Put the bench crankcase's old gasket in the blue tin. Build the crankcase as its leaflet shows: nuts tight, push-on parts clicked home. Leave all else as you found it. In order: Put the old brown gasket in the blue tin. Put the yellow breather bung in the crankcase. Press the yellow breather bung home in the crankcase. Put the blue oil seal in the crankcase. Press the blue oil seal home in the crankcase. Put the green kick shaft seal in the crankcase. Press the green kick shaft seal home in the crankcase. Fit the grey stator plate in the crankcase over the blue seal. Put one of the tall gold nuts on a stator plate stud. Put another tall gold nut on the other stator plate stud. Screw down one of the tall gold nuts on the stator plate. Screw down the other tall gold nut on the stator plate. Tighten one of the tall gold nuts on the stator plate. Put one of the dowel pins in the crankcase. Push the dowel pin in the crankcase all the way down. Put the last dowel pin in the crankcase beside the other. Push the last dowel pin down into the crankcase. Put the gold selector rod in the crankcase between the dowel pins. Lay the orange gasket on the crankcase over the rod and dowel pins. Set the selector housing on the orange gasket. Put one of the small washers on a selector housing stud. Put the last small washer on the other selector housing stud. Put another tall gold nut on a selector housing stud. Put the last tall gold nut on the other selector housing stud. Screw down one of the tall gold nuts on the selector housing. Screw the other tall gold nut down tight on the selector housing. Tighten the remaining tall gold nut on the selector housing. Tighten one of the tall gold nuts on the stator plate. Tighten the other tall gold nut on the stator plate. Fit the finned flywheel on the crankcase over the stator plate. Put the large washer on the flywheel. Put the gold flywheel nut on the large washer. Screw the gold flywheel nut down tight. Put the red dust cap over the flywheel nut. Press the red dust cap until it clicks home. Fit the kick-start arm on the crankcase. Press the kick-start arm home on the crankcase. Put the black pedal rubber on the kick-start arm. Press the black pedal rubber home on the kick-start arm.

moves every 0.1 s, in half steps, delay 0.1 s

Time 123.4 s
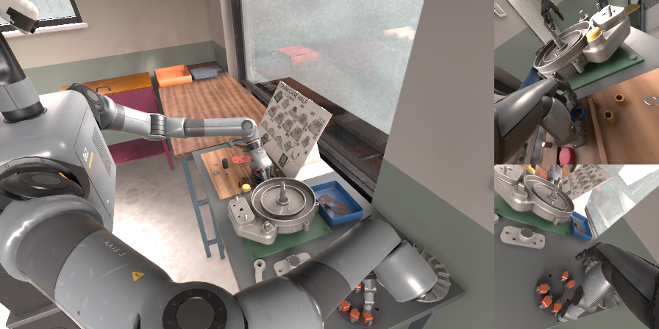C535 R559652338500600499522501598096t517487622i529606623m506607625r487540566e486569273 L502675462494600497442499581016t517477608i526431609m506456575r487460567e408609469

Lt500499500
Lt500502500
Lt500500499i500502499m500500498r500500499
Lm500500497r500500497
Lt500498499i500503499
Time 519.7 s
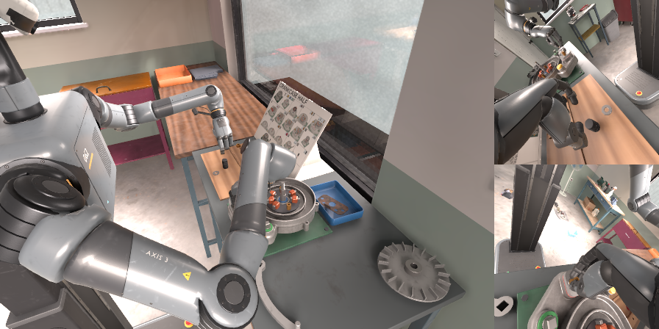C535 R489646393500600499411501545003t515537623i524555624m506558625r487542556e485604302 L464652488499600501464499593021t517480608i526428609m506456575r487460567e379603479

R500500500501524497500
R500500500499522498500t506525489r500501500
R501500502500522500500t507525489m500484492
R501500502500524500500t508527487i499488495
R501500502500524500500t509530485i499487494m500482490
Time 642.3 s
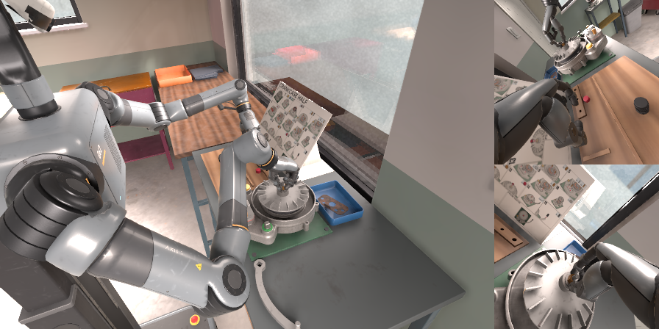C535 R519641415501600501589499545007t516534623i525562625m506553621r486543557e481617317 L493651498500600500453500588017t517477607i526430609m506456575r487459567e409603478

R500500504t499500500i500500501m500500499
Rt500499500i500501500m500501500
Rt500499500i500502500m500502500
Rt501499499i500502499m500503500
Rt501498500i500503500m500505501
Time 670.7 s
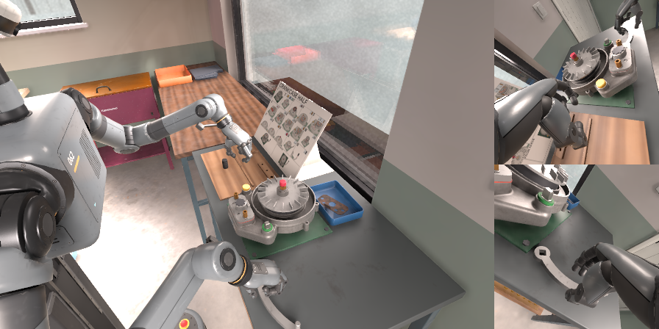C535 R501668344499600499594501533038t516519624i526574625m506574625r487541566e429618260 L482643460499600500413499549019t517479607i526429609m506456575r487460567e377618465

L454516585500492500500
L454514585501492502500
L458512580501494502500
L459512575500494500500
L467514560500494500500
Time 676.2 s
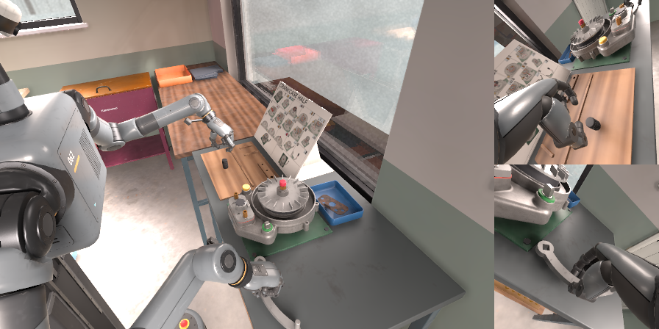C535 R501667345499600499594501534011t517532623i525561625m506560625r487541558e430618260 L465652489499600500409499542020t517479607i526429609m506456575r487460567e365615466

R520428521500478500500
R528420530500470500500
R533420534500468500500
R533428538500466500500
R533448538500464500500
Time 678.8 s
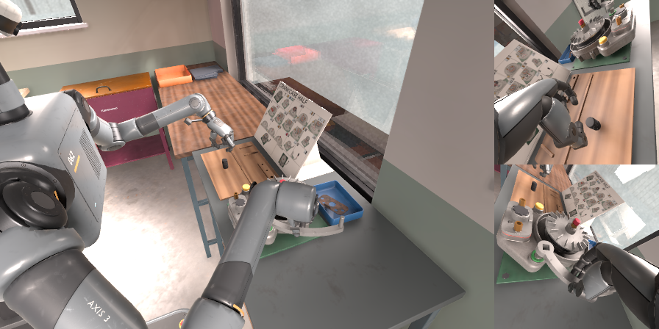C535 R525644373503600500530499595011t517532623i525561625m506560625r487542557e468604275 L466652489499600500409499542020t517479607i526429609m506456575r487460567e365615466

R494506499
R497508499
R501506502502500499500
R500506500
R499508498
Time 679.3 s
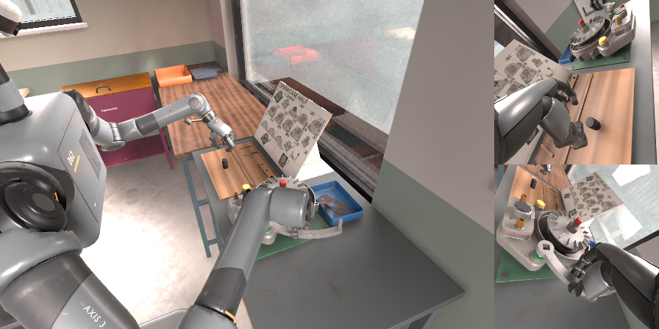C535 R524646373506600501531497595011t516532623i525561625m506561625r487542557e467605274 L466652489499600500409499542020t517479607i526429609m506456575r487460567e365615466

R500508500
R500510500
R500510500
R500506500
hold
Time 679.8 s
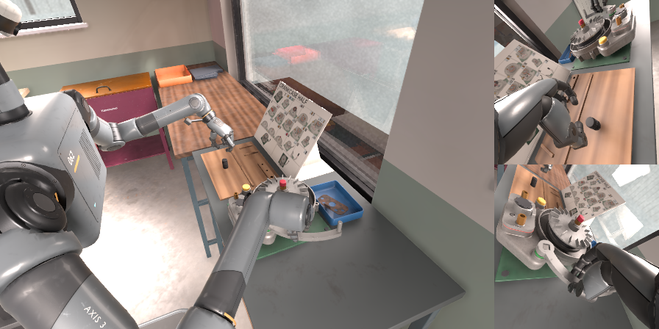C535 R524649373506600501531497595011t516533623i525561625m506561625r487542557e466606274 L465652489499600500409499542020t517479607i526429609m506456575r487460567e365615466

hold
R499500498t501516495i499492497m500492497r500501500
Rt500499500i500499500m500499500r500500501
Ri500501500m500501500r500499500
Rt500499500i500502500m500502500r500499500
Rt500499500i500502500
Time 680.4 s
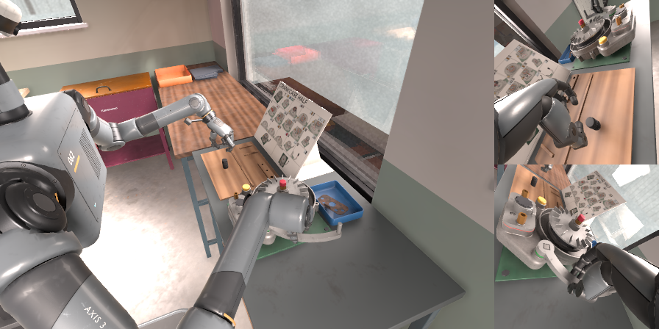C535 R524649372506600501531497595015t517530624i525562625m506562625r487541557e466606274 L465652489499600500409499542020t517479607i526429609m506456575r487460567e365615466

Rt500498500i500503500m500503500
Rt500497500
R500500500t500498500r500499505
Rr500500506
Rm500500499r500500507
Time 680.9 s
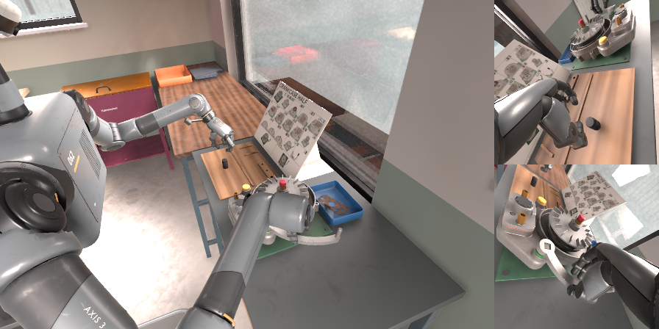C535 R524649372506600501531497595021t516528624i525565625m506565625r487540559e466606274 L465652489499600500409499542020t517479607i526429609m506456575r487460567e365615466

Rr500500505
Rr500499504
hold
hold
R500494500
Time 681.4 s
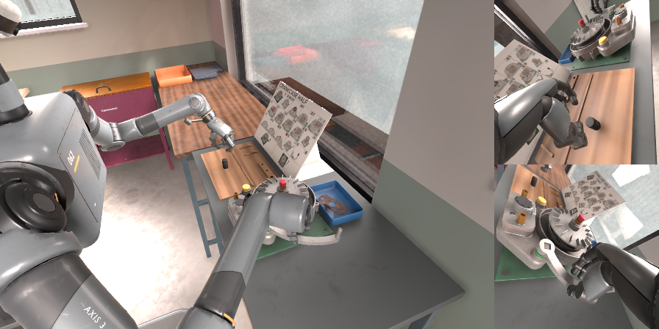C535 R524649372506600501531497595021t516528624i525565625m506565624r487540566e466606274 L465652489499600500409499542020t517479607i526429609m506456575r487460567e365615466

R500484500
R500478500
R500478500
R500482500
hold
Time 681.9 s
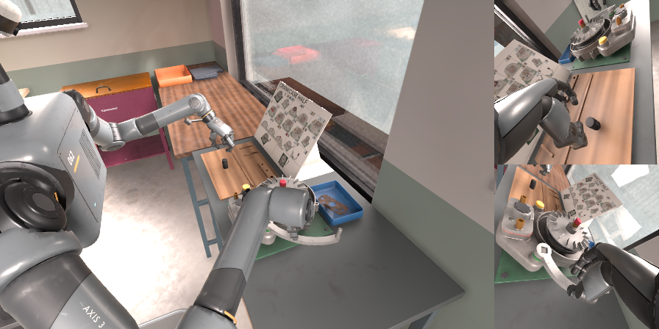C535 R524644372506600501531497595021t516528624i525565625m506565624r487540566e467604274 L465652489499600500409499542020t517479607i526429609m506456575r487460567e365615466

hold
hold
R487500506499500498500t500505500i499494500m500496500
R473498514498500497500
R460498522496500493500t500505500i499494500m500496500
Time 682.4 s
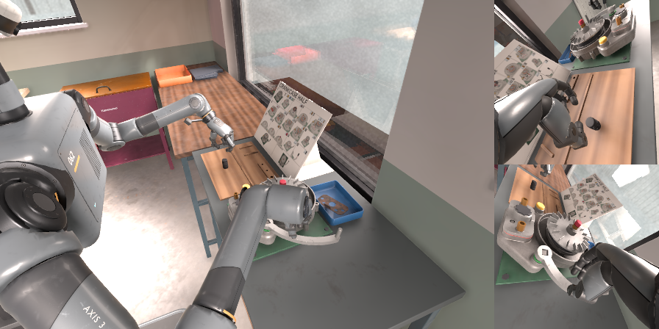C535 R521643374508600500531498595014t516531624i525562625m506562624r487540566e467605274 L466652489499600500409499542020t517479607i526429609m506456575r487460567e365615466

R452498525495500491500t500505500i499493499m500495500
R450498526496500493500t500505500i499494499
R450500526496500493500t500505500i499494500m500495500
R450500526496500493500t500505500i500496500m500495500
R455498523496500493500t500505500i500497500m500495500
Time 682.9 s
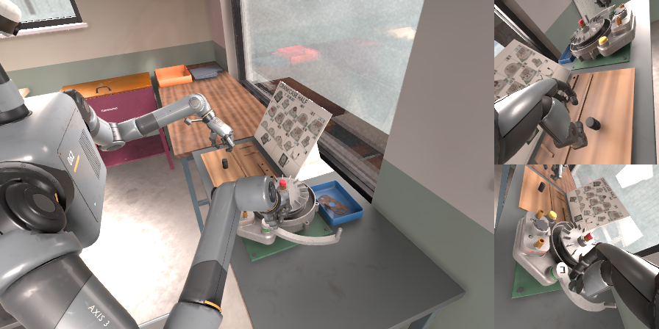C535 R508643381515599496531499595001t517538624i524553625m506556625r487540566e465609276 L465652489499600500409499542020t517479607i526429609m506456575r487460567e365615466

R466502516497500495500t500505500m500495500
R478504511498500497500t501508497i500495498m500497498
R490504506t503519493i499489496m500492496r500501498
Rt503522491i499488495m500491495r500500497
Rt502512495i499492497m500495498
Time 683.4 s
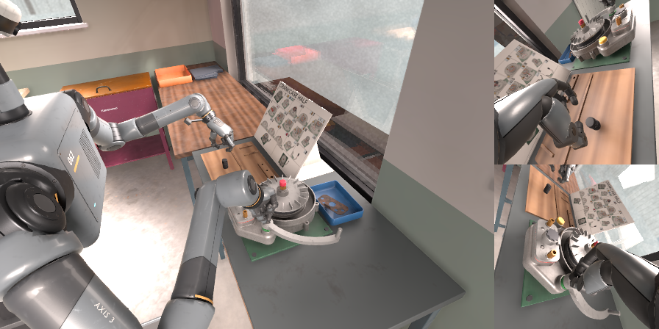C535 R503644383518598494531500595000t516543623i524552625m506550623r487540565e464611278 L465652489499600500409499542020t517479607i526429609m506456575r487460567e365615466

Rt501503499i500497499m500500501r500500497
Rt501500499i500498499m500501500r500500497
Rm500501500r500500497
R502504499i500498499r500501498
R502514499
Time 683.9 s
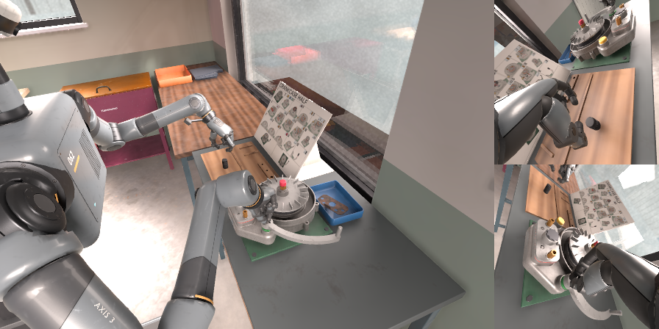C535 R503644383518598494531500595000t516541623i524552624m506551623r487540560e464611278 L465652489499600500409499542020t517479607i526429609m506456575r487460567e365615466

R502522499i500499500r500501500
R503524498
R504532495t500503499r500500501
R503538493
R502542492t501504499
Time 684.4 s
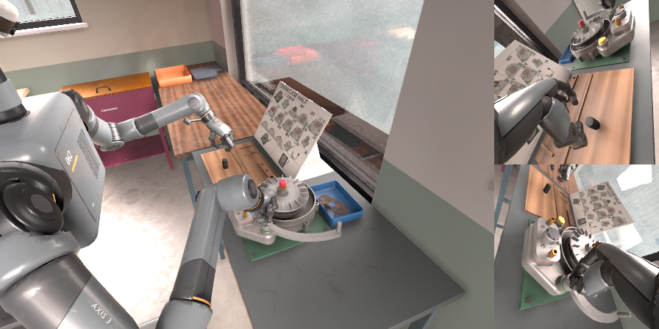C535 R503646384519598496531498595000t515539623i524548623m506551623r487541561e463612278 L465652489499600500409499542020t517479607i526429609m506456575r487460567e365615466

R504542491t501504499i500503501
Rt503516494i500498499m500494497
Rt505530486i499490495m500488493
R504542491t507538479i499485492m500484491r500501498
R503542489r500500497
R502542487r500501497
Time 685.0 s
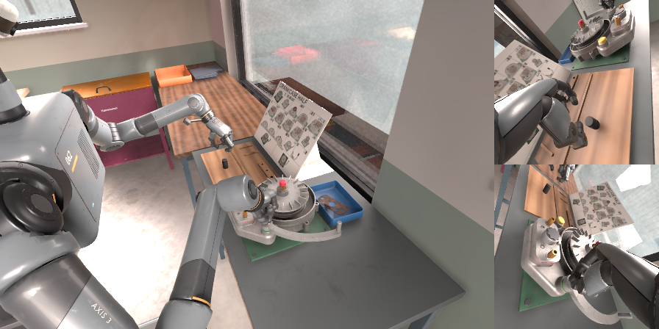C535 R503646385519598497531497595000t514542622i523546622m506549623r487542560e463612278 L465652490499600500409499541020t517479607i526429609m506456575r487460567e365615466

Rt508533483i499486494m500488492r500501498
Ri499488494
hold
Rt508534482i499487493m500487492
Rt508535481r500500499
Rt509536480i499486493m500486491
R503540486t508533482i499488493m500488492
R502530487t506518491i500499498m500497497r500499504
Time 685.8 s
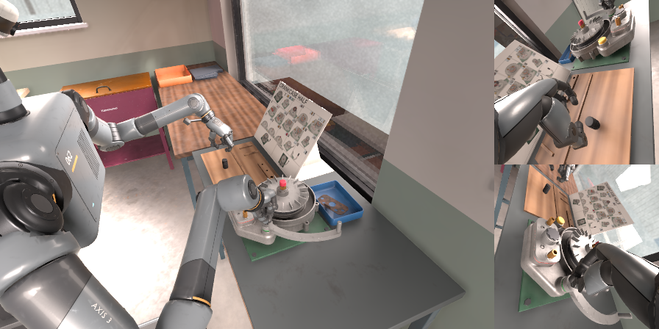C535 R503646385519598497531497595000t514543622i523546623m506549623r486543557e463612278 L465652489499600500409499542020t517479607i526429609m506456575r487460567e365615466

R502520487t504497499i501511502m500509501r500500506
R503506489t503488501i501514502m500513502r500498509
R502494492t502487501i501516503
R502486496i501515503
R502486499t500496501i501511502
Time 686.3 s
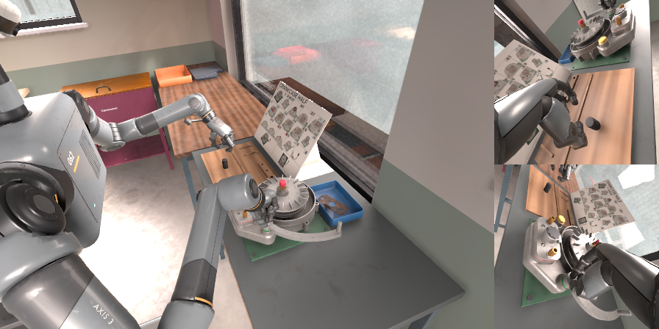C535 R503645383518598494531500595012t517533623i525561625m506562625r487541566e464611277 L466652489499600500409499542020t517479607i526429609m506456575r487460567e365615466

R500492500i500504500r500500501
Ri500499499
Rt500501500i500495499m500499500
hold
R500498500t500501500i500496500
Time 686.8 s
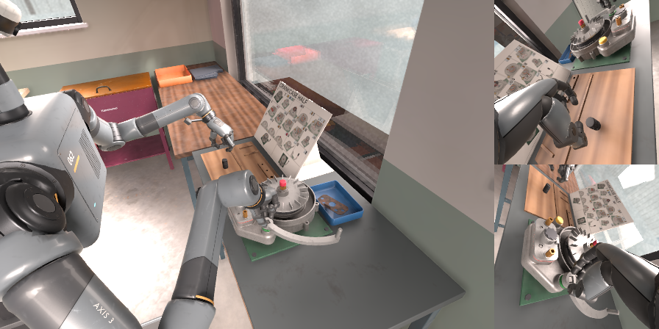C535 R504643383518598494531500595016t517531623i525564625m506562625r487540567e464611277 L466652489499600500409499542020t517479607i526429609m506456575r487460567e365615466

R498492501t500501500
R498486501
R500484500
R502488499
hold
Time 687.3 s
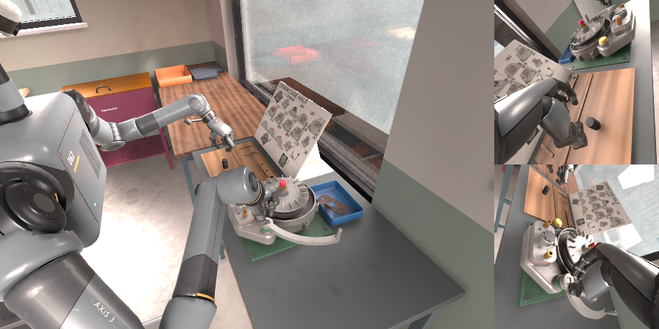C535 R503640383518598494531500595013t517532623i525562625m506562625r487540567e465610278 L465652489499600500409499542020t517479607i526429609m506456575r487460567e365615466

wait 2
Rt500499500i500502500m500499500
Rt500491502i501512503m500495496
Rt500476503i503527503m500482478
Rt500464500i503535500m500484463
Rt500464496i503532496m500489458
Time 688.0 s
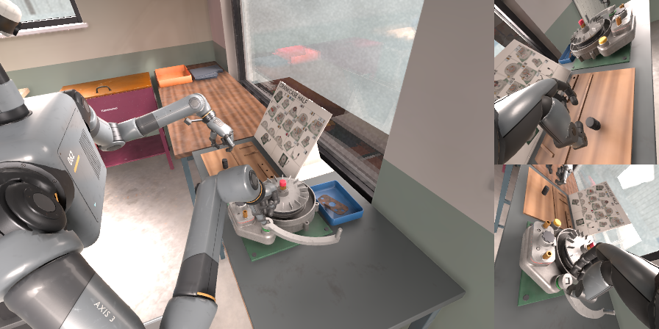C535 R504640383518598494531500595031t517517626i526580628m506549612r487540567e465610278 L465652489499600500409499542020t517479607i526429609m506456575r487460567e365615466

Rm500498474
Rm500499489
Rm500500495
hold
hold
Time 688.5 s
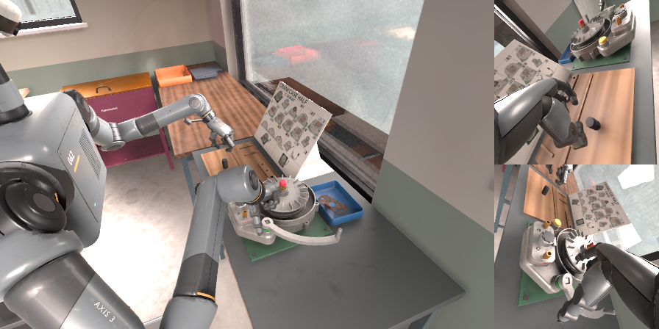C535 R504640383518598494531500595070t516487622i529605624m506543577r487540567e465610278 L465652489499600500409499542020t517479607i526429609m506456575r487460567e365615466

Rt500507502i500499501
Rt500514502i499493501
Rt500517498i499489501
Rt501514495i499486499
Rt501512489i499488495
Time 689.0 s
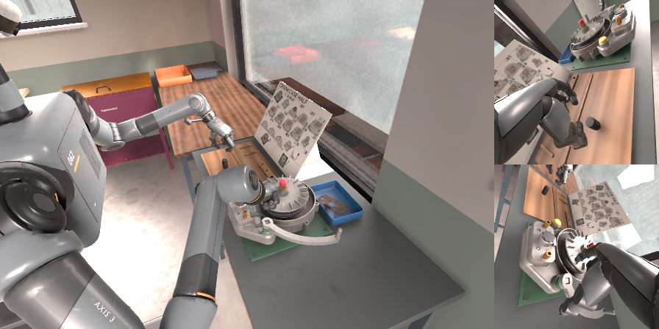C535 R504640383518598494531500595051t517502623i528596625m506544575r487540567e465610278 L465652489499600500409499542020t517479607i526429609m506456575r487460567e365615466

Rt500512486i499487488
Rt500511489i499488485
Rt500510494i500489489
Rt500510498i499490495
Rt500512500i499490499
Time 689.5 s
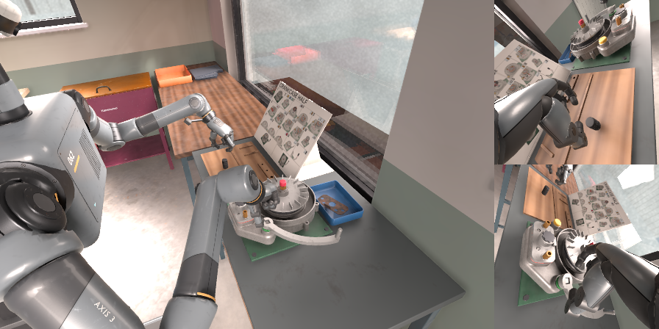C535 R504640383518598494531500595024t517519608i527576609m506544575r487540567e465610278 L465652489499600500409499542020t517479607i526429609m506456575r487460567e365615466

Ri499488500
Ri499488500
Rt500503500i500495500
Rt500503500i500495500
Rt500498499i500498499
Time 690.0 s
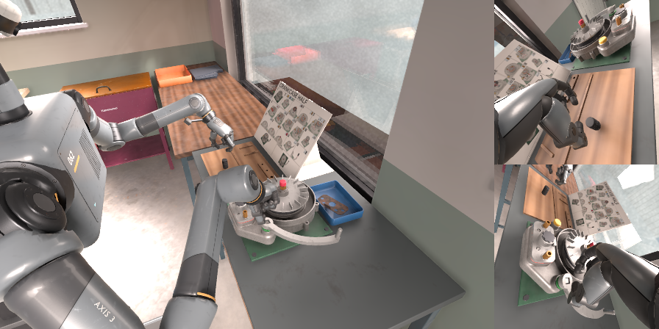C535 R504640383518598494531500595005t517530608i525561609m506544575r487540567e465610278 L465652489499600500409499542020t517479607i526429609m506456575r487460567e365615466

Rt500501497i499491496m500500498r500500498
Rt500499500i500499500m500500499r500499500
Rt500503501m500500501r500499500
Rt500500501i500502502m500500501r500500501
Rt501508497i500493497m500500499r500501498
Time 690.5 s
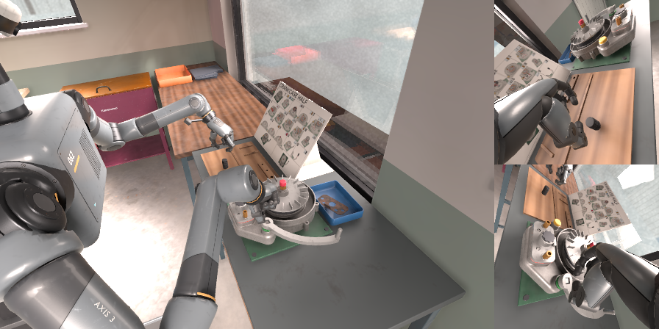C535 R504640383518598494531500595003t517532608i525558609m506544575r487540567e465610278 L465652489499600500409499542020t517479607i526429609m506456575r487460567e365615466

Rt500501500i500500499m500501500r500501500
Rt499501501i500502501m500500501
Rm500500501
hold
Ri500501500
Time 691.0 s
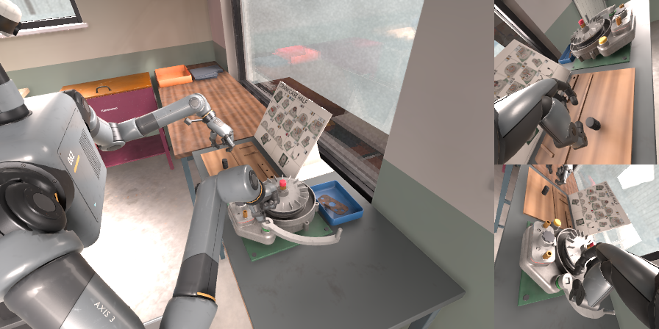C535 R504640383518598494531500595001t517534608i525559609m506544575r487541566e465610278 L465652489499600500409499542020t517479607i526429609m506456575r487460567e365615466

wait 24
R500502500500500504500
R501504502501500506500
R505508504504500510500
R507512503506500513500
R507512503504500514500
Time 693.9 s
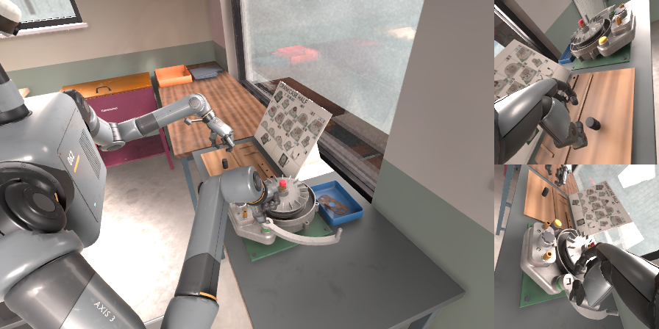C535 R504641383512599496531500595001t517534608i525559609m506544575r487541566e465610278 L465652489499600500409499542020t517479607i526429609m506456575r487460567e365615466

R507512503504500514500
R505508504505500511500
R504506502504500507500
R503506501503500505500
hold
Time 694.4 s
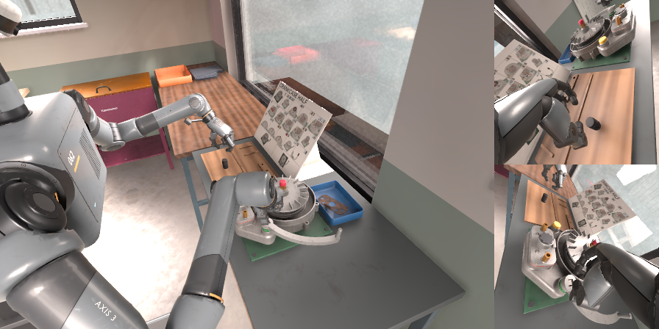C535 R505644384502600500531500595001t517534608i525559609m506544575r487541566e466610279 L465652489499600500409499542020t517479607i526429609m506456575r487460567e365615466

hold
hold
R499508498499500503500
R498516497
R499518498
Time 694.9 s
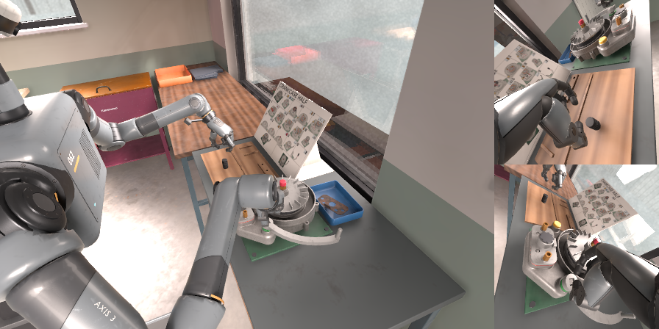C535 R505646384499600500531500595001t517534608i525559609m506544575r487541566e465611279 L465652489499600500409499542020t517479607i526429609m506456575r487460567e365615466

R500516500
hold
hold
hold
R501506497
R501516497
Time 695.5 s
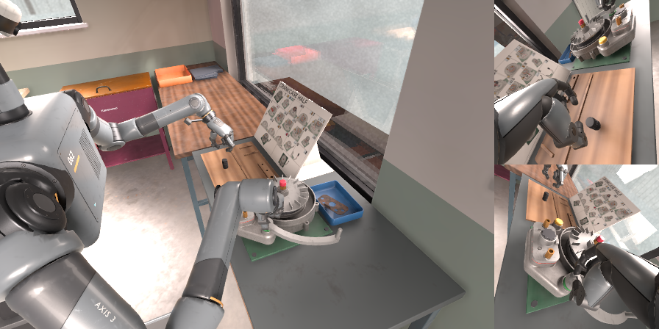C535 R505648384500600500531500595001t517534608i525559609m506544575r487541566e464611279 L465652489499600500409499542020t517479607i526429609m506456575r487460567e365615466

R499524498
R500526500
R500534500t501500501
R500542500t501500501
R499544498t501504500i500497500m500500498r500500499
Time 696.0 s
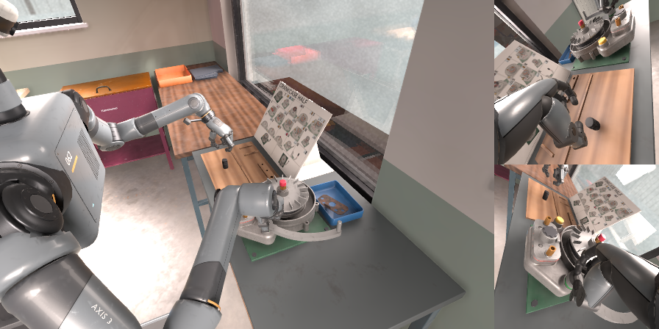C535 R505650384501600501531499595001t517533606i525558607m506544575r487541566e464612279 L465652489499600501409499542020t517479607i526429609m506456575r487460567e365615466

Rt502510498i500493498m500500497r500500497
R501542497t502515496i499489496
Rt502511498i499494499m500500497r500500497
R502540499t502507500i500500502m500500497r500500497
R502540503t501502503i500506505m500500497
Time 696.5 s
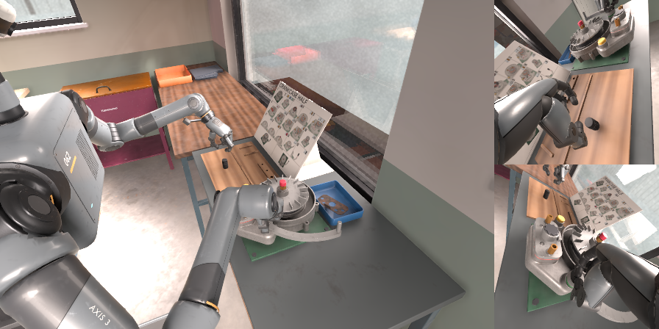C535 R505651383501600501531499595000t517536603i524550602m506544571r487541563e463612279 L465651489499600501409499542020t517479607i526429609m506456575r487460567e365615466

R501540506t501500504m500500497r500501498 L506506506498498501500
hold
Rt501501504 L506504506
hold
hold
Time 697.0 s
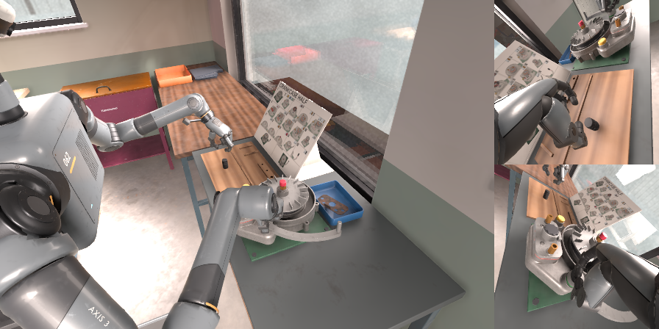C535 R505651383501600501531499595000t517536603i524549602m506544568r487542561e463612279 L464651489499600500409499541020t517479607i526429609m506456575r487460567e365615466

Rr500500499
R502540503 L509506504
R502534503t501501504i501507506r500499500
R500524504t501498504i501510506m500500503r500499503
R501510506t501495505i501512507m500500506r500499505
R501492506t501494504i501512506r500500506
R501480502t501494504i501510506m500500504r500500504
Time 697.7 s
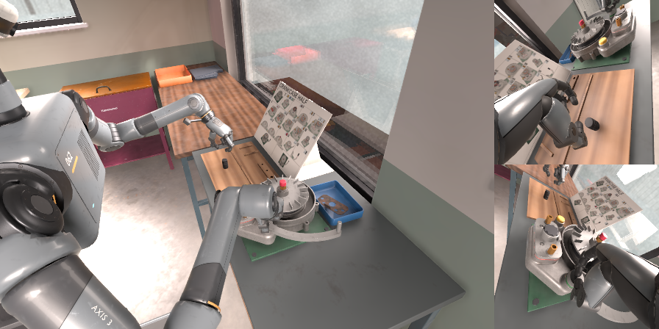C535 R505651384500600500530500595000t517533605i525557606m506544572r487540564e464612279 L465652489499600500409499541020t517479607i526429609m506456575r487460567e365615466

R500474500t500496502i501507503m500500502 L501500502
R499480498t499499501i500502501
R500492496i500499499 L501500497500502500500
Rt500501499
hold
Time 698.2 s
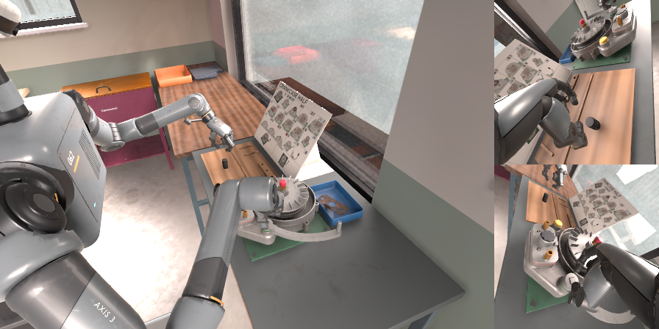C535 R505646384500600500531500595008t517529608i525564609m506544575r487541566e465611279 L465652489499600500409499541020t517479607i526429609m506456575r487460567e365615466

L500500500
R498500501
R498500501 L497500499
R498500504
L498500501
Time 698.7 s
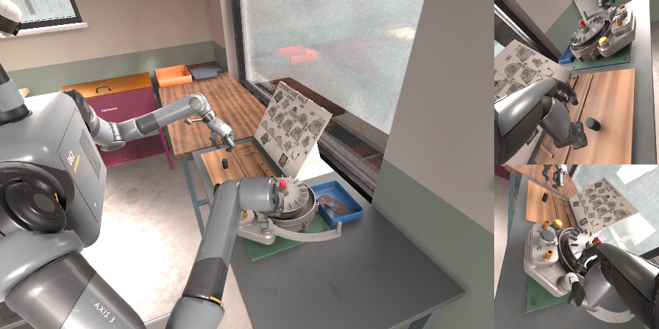C535 R505646384500600500531500595007t517530607i525563609m506544575r487541566e465611279 L465652489499600500409499542020t517479607i526429609m506456575r487460567e365615466

hold
hold
hold
R506500487500502500500 L498512501500494500500
R514498473500506500500 L499526503502490499500
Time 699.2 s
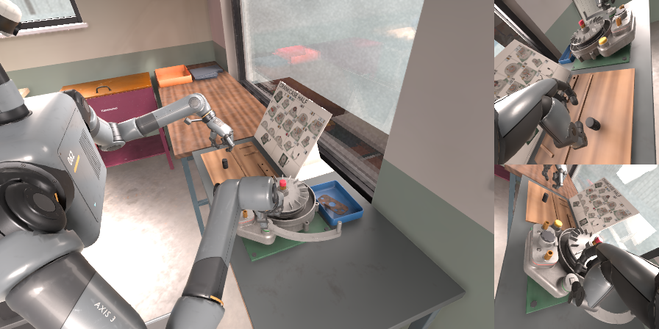C535 R505646383500600500531501595007t517530607i525563609m506544575r487541566e465611278 L465653490499600500408499540020t517479607i526429609m506456575r487460567e365615466

R522496456500508500500 L498538504502486499500
R530494442500510500500 L499542506500486500500
R539492427500514500500 L499536503500488500500
R546492415500516500500 L499526503502492499500
R548492410500518500500 L498518501502496499500
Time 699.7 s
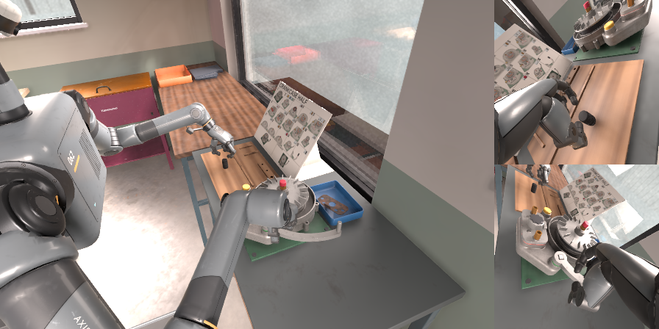C535 R515645366500600500542500591007t517530607i525563609m506544575r487541566e460606267 L465662491499600500404499530020t517479607i526429609m506456575r487460567e363618462

R548490407500518500500 L498512501500498500500
R548490407500518500500
R550492406500518500500
R551492408500518500500 L502500499
R551490408497518499500
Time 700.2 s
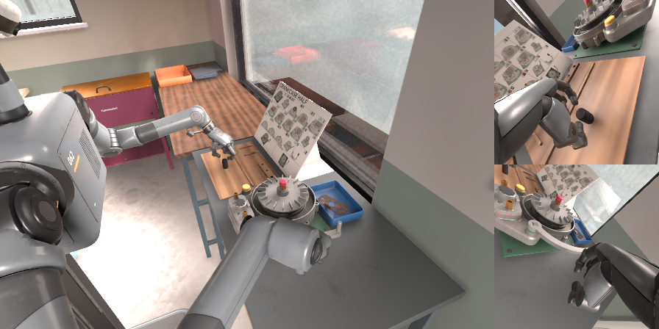C535 R529642340499600501557500582007t517530607i525563609m506544575r487541566e454597256 L465664491499600500404499529020t517479607i526429609m506456575r487460567e363619462

R546492411497518499500
R542492416500516500500
R537494430500514500500
R529498444500510500500
R519508462500506500500
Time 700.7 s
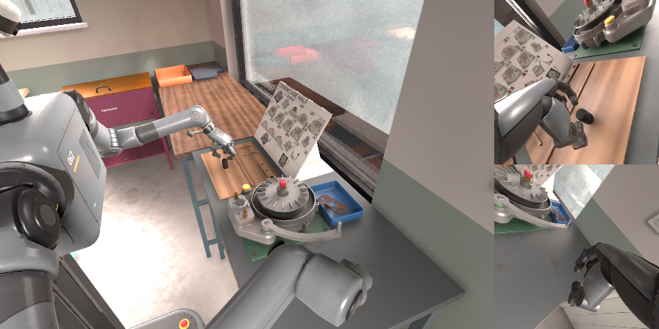C535 R540641319499600500568500573007t517530607i525563609m506544575r487541566e451592251 L465664491499600500404499529020t517479607i526429609m506456575r487460567e363619462

R511516479497504499500
R505516492
R502510499
hold
R500502500
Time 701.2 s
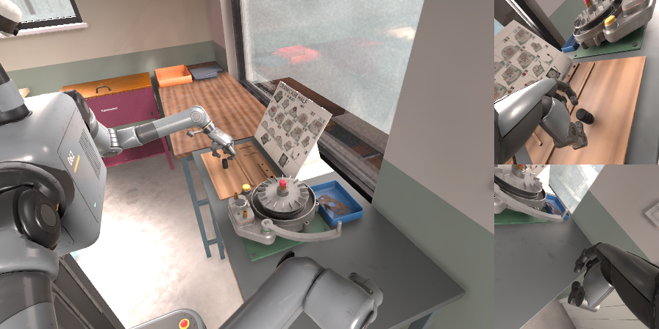C535 R542644317500600499569501572007t517530607i525563609m506544575r487541566e451593251 L465664491499600500404499529020t517479607i526429609m506456575r487460567e363619462

hold
hold
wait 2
L499510498
L498520497
L499524498
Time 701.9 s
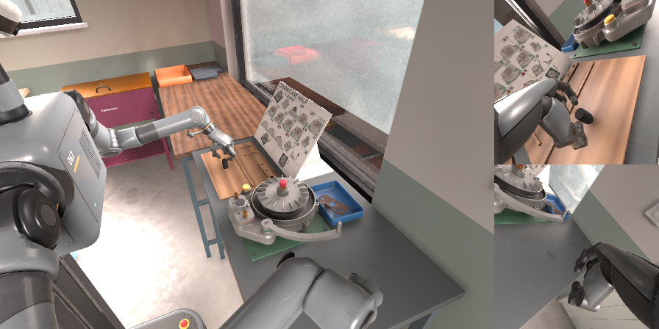C535 R542644317500600499569501572007t517530607i525563609m506544575r487541566e451593251 L465666490499600500404499529020t517479607i526429609m506456575r487460567e363619461

L500520500
L500514500
L500510500
hold
hold
